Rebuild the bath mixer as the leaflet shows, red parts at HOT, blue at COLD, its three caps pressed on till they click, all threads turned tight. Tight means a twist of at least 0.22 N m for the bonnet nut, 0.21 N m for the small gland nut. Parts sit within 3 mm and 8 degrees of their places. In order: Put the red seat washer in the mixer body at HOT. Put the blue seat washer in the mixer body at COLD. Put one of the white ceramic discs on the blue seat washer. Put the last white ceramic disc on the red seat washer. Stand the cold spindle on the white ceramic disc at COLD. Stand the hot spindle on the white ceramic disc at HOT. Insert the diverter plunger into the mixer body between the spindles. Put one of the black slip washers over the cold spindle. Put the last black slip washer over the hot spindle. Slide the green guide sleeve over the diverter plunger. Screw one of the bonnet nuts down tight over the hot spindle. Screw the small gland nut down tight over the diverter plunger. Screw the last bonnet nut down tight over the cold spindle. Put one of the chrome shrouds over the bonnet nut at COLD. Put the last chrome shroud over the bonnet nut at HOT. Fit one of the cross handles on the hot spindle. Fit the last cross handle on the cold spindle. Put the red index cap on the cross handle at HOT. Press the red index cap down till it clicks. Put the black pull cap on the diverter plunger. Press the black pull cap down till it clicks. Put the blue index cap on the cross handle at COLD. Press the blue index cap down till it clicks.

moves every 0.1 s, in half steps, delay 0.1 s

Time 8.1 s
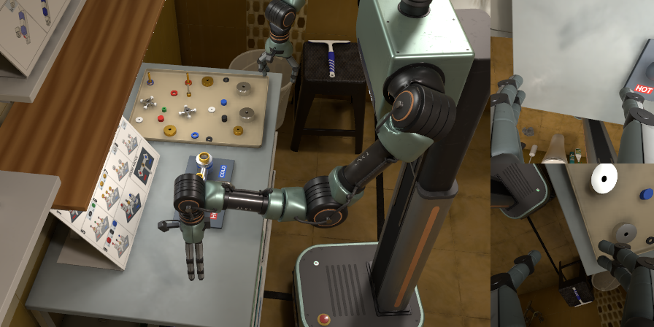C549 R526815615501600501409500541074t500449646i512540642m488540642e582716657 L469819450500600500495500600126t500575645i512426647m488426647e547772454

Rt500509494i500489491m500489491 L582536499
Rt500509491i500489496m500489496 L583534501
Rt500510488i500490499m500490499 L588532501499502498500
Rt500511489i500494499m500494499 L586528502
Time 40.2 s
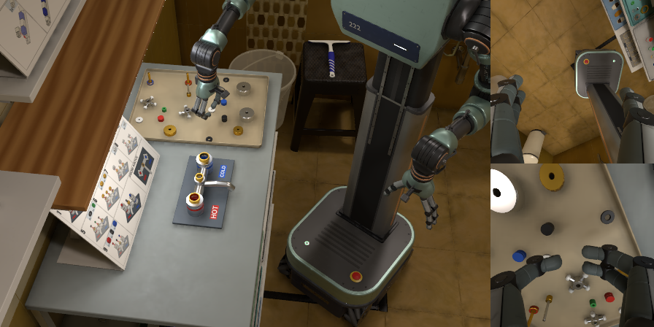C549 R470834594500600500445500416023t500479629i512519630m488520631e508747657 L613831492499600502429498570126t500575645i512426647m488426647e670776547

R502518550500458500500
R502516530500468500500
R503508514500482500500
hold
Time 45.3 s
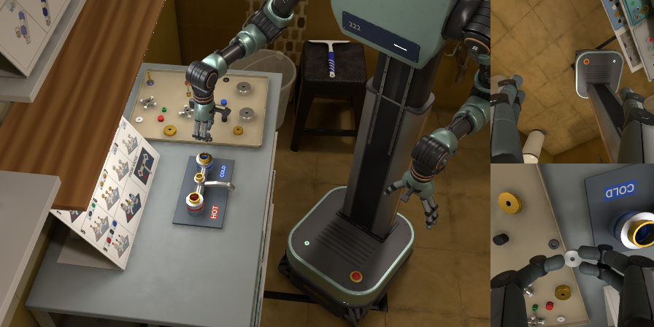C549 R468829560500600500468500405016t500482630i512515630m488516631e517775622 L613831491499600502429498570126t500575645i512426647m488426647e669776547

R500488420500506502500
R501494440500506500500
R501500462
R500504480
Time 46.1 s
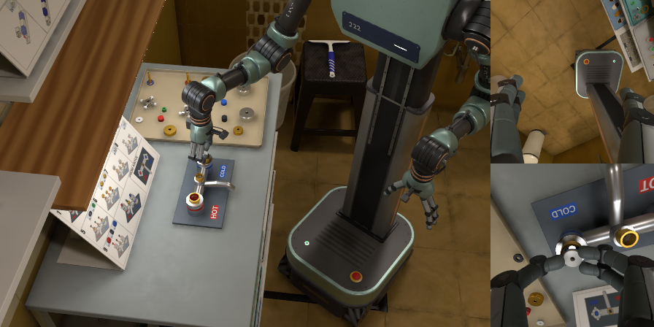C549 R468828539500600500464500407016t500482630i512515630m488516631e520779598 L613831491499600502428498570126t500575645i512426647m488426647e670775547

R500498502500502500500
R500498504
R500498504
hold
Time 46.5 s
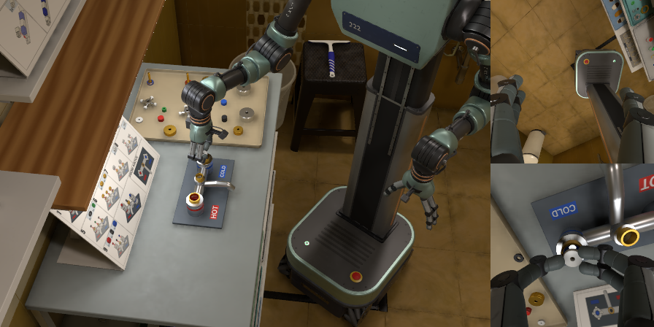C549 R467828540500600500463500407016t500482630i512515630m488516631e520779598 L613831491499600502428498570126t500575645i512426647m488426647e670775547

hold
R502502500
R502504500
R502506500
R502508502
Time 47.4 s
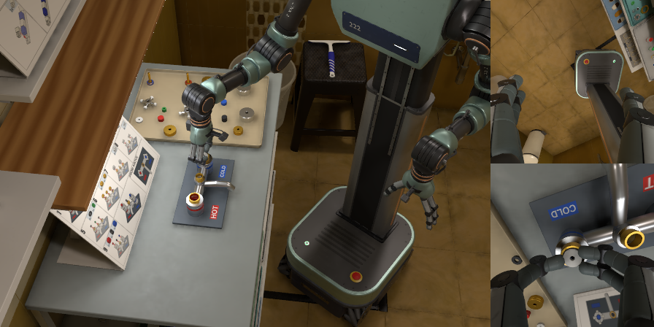C549 R468830540500600500463500407016t500482630i512515631m488515630e520779598 L613831491499600502429498570126t500575645i512426647m488426647e670775547

hold
Rt500502499i500498500m500498500
Rt500500501i500499500m500499500
Rt500498500i500501500m500501500
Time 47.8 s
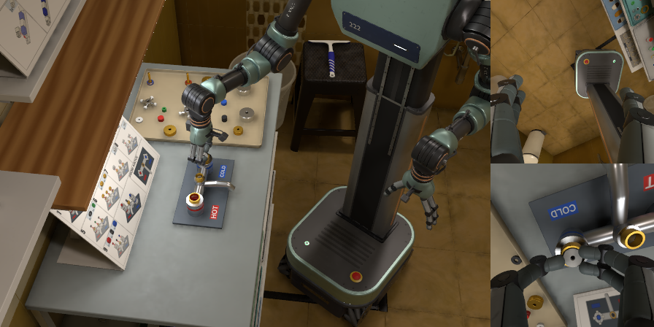C549 R467830540500600500463500407016t500482630i512516631m488516631e520779598 L613831491499600502429498570126t500575645i512426647m488426647e669775547

Rt500497500i500503500m500503500
R502500502t500496500i500504500m500504500
hold
Ri500503500m500502500
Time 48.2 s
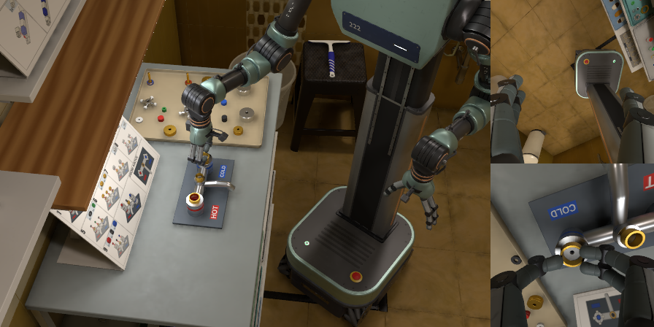C549 R467830540500600500463500407021t500479630i512518631m488518631e520779598 L613831491499600502428498570126t500575645i512426647m488426647e670775547

hold
Rm500501500
Rm500502500
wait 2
Rm500500501
R500490502
R498478504m500499500
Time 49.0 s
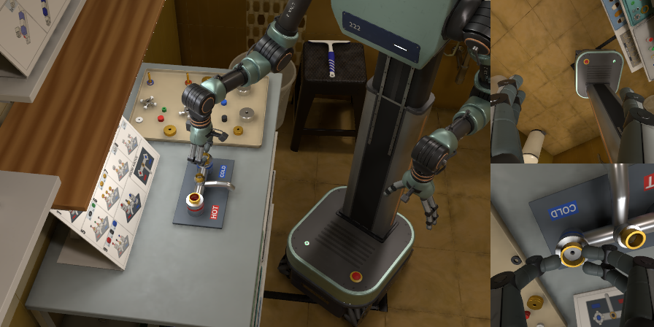C549 R467830540500600500463500407025t500478630i512519630m488520630e520779598 L613831491499600502428498570126t500575645i512426647m488426647e669776547

R483470517500498500500t500501500
R465470537500492500500
R444474557500486500500
R429478572500482500500
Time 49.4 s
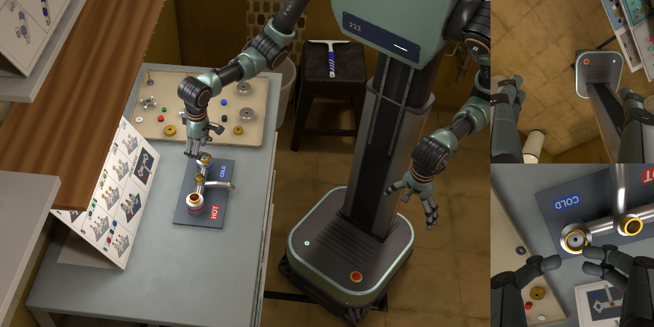C549 R464825543500600500465500406024t500478630i512520631m488520631e516777602 L614831491499600502429498570126t500575645i512426647m488426647e670775547

R426482574498480500500
R422482578498480500500
R422484578500480500500
R426484574500480502500
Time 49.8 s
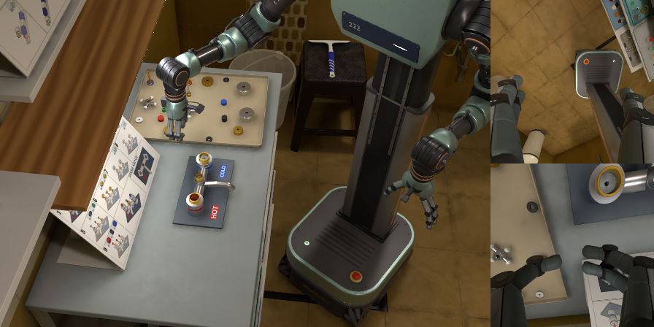C549 R447821559500600500479500402024t500479630i512520631m488519631e503769616 L613831491499600502428498570126t500575645i512426647m488426647e670775547

R424486574500480502500
R424488576500480500500
R424490576500478500500
R422490578500478502500
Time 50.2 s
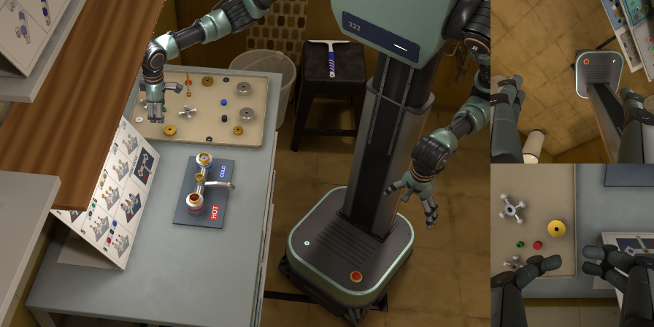C549 R428819578501600500496500400024t500479630i512520631m488519631e492757623 L613831491499600502428498570126t500575645i512426647m488426647e670775547

R429494572500480502500
R443496561500480502500
R456500548502480502500
R470504530502484502500
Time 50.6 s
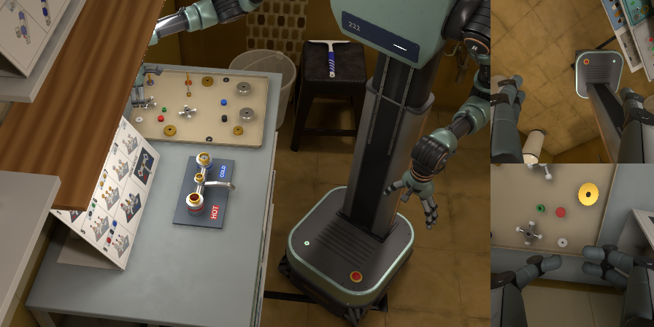C549 R413818592500600499512499401024t500479630i512520631m488519631e486751621 L613831492499600502428498570126t500575645i512426647m488426647e670775547

R485506517500490500500
hold
hold
R504496500502500502500
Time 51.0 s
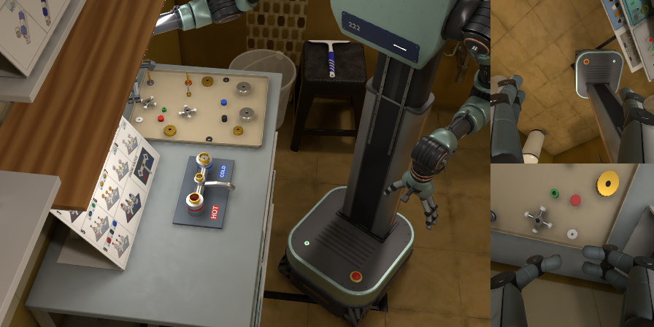C549 R410819595501600499518499402024t500479630i512520631m488519631e485750619 L613831491499600502429498570126t500575645i512426647m488426647e670775547

hold
hold
R502502500 L502504500
R502514500e500516500 L502516500e498516500
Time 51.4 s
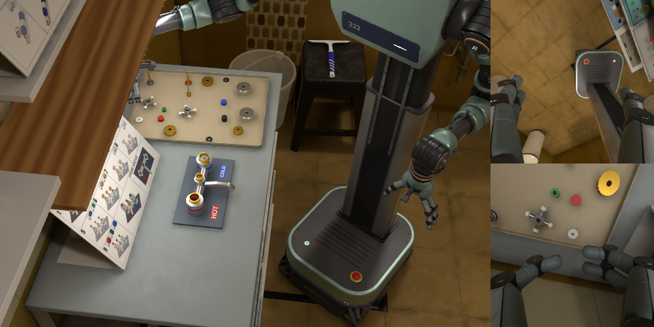C549 R410819595500600500518500402024t500479630i512520631m488519631e485750619 L613831492499600502429498570126t500575645i512426647m488426647e670775547

R504530500e500534500 L502532500e500534500
R504544500e500544500 L502544500e500544500
R502550500e500544494 L502550500e498542500
R502544500e500542496 L502548500e498540502
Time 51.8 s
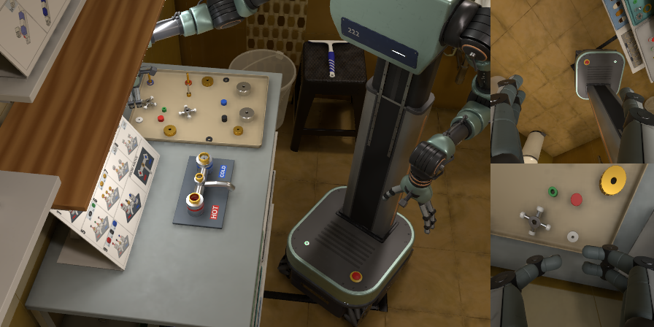C549 R410828595500600500518500402024t500479630i512520631m488519631e485758618 L613839491499600502428498570126t500575645i512426647m488426647e669784547

R502538500e500540500 L504542500e500540500
R502534502e500540502 L504536500e500540500
R504532502e500540502 L502534502e500540500
R504524500e498538506 L502528502e500542498
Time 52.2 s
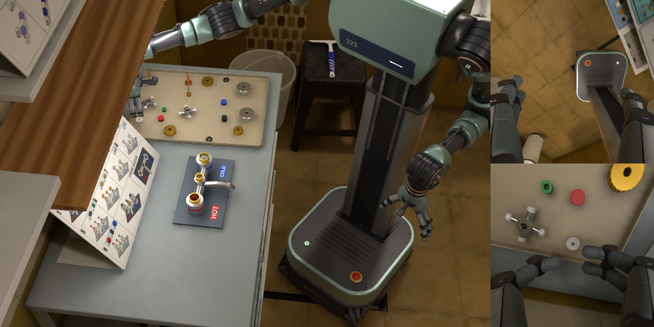C549 R410836595500600500518500402024t500479630i512520631m488519631e485765618 L613847491499600502429498570126t500575645i512426647m488426647e669790547

R502510500e498524504 Le502526498
hold
hold
hold
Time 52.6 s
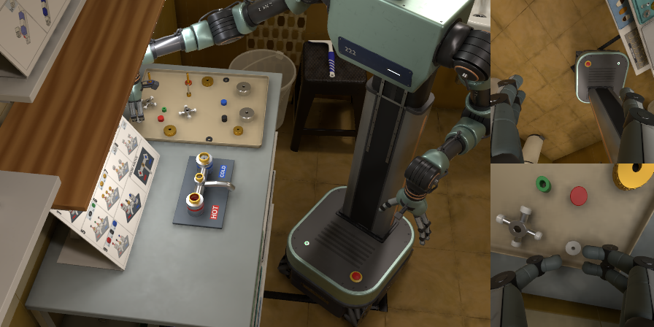C549 R410839595500600500518500402024t500479630i512520631m488519631e485770619 L613850492499600502428498570126t500575645i512426647m488426647e670796547

hold
R502506500
R504516498
R504522498
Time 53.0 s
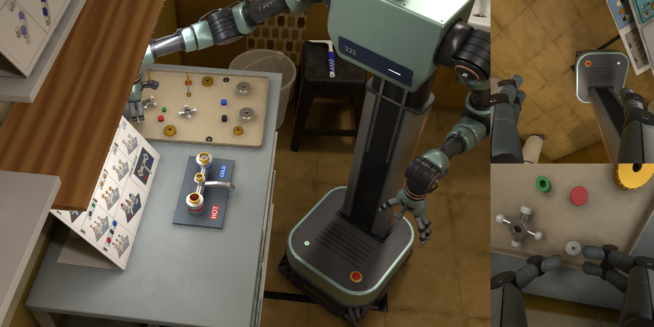C549 R410840595500600500518500402024t500479630i512520631m488519631e485770619 L613851492499600502429498570126t500575645i512426647m488426647e670795547

R502524498
R502522500
R504516500
R504510500
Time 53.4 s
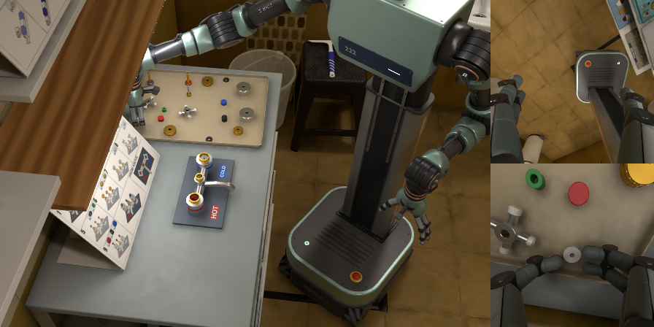C549 R410845595500600500518500402024t500479630i512520631m488519631e485771616 L613851492499600502428498570126t500575645i512426647m488426647e669796547

R502506502
hold
R502498500
hold
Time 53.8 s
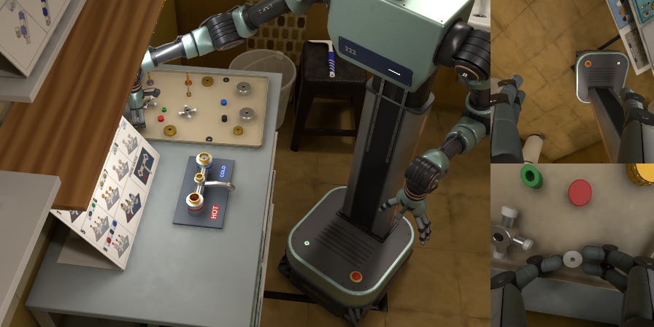C549 R410847595500600500518500402024t500479630i512520631m488519631e485771615 L613851492499600502429498570126t500575645i512426647m488426647e669796547

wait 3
R504496500
hold
R504496500
hold
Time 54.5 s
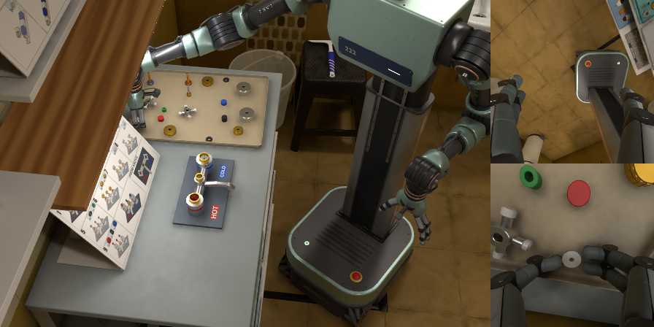C549 R410847595500600500518500402024t500479630i512520631m488519631e485771615 L613851492499600502428498570126t500575645i512426647m488426647e669796547

hold
R502496502t500504500i500496500m500496500
Rt500505500i500495500m500495500
R502496502i500495500m500495500
Rt500504500i500495500m500495500
Rt500498500i500495500m500500499
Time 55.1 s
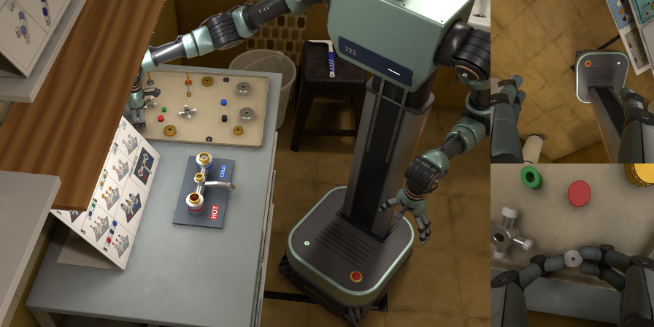C549 R410847595500600500518500402016t500483630i512516631m488516631e485771615 L613851492499600502429498570126t500575645i512426647m488426647e669796547

R502498500t500500499i500499499m500498499
Rt500502497i500498498m500497498
Rt500504498
R502496500t500503498
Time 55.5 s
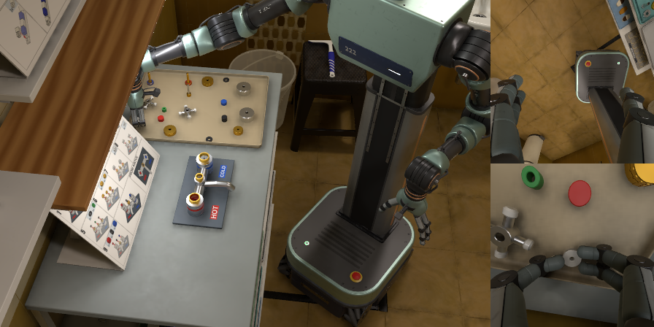C549 R410847595500600500518500402015t500482629i512514631m488515631e485771615 L613851492499600502429498570126t500575645i512426647m488426647e669796547

R502488500t500504498i500498499m500496499
R506480498
R515470489
R530464474i500497499
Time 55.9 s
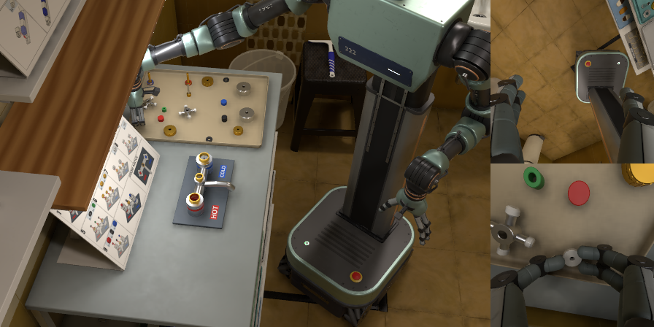C549 R410845595500600500518500402015t500482629i512514630m488515631e485771616 L613851492499600502428498570126t500575645i512426647m488426647e669796547

R550464452498496500500m500496498
R567468431498492500500
R572474420500488500500t500505498
R570478416500484498500i500496498m500495497
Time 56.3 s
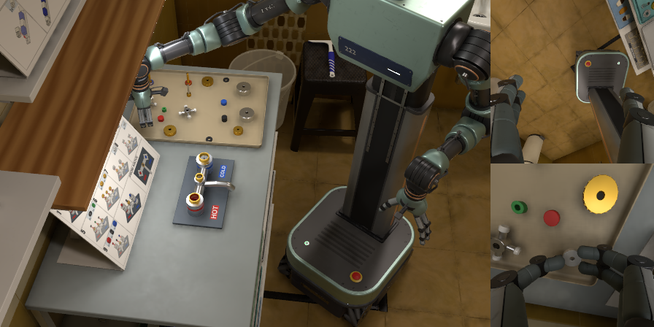C549 R419838585499600500521500402015t500482629i512514631m488515631e490775623 L613851492499600502428498570126t500575645i512426647m488426647e670796547

R566480415500484498500
R563480413500484498500
R561480411500484500500
R559480409500484500500
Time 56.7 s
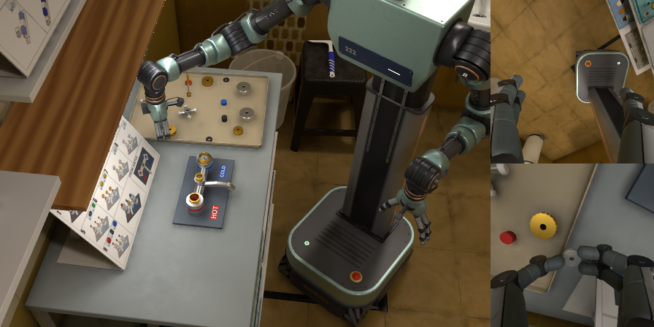C549 R434834566500600500532500405015t500482630i512514630m488515631e495782617 L613851491499600502429498570126t500575645i512426647m488426647e669796547

R555482407500484500500
R553484408500484500500
R551484406500484500500
R548482402498484500500
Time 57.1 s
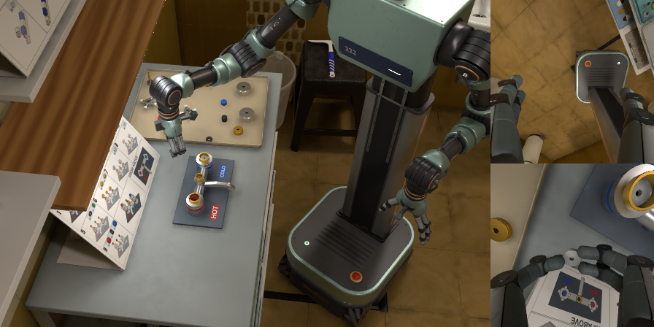C549 R446831546500600500543500410015t500482630i512514630m488515631e501788601 L613851491499600502429498570126t500575645i512426647m488426647e669796547

R546484402500484498500
R543486404500484500500
R540488399500484500500
R536490401500484500500
